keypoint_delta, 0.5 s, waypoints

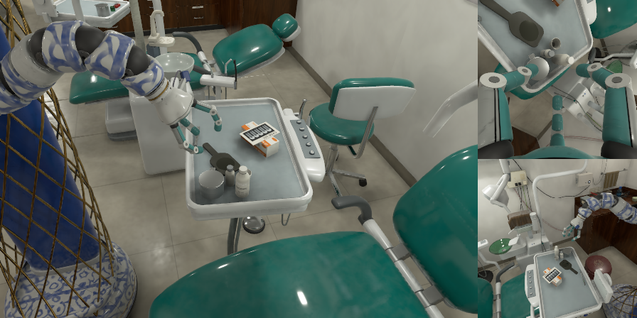R -77 525 670, 55 83 11, 57 -28 -77, 62, tips 0 -39 146, 34 20 146, -34 20 146. Camera 717, 1 67 74, 100 -2 0

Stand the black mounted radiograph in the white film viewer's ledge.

R530639586529446562544427598t500500500i500500500m500500500
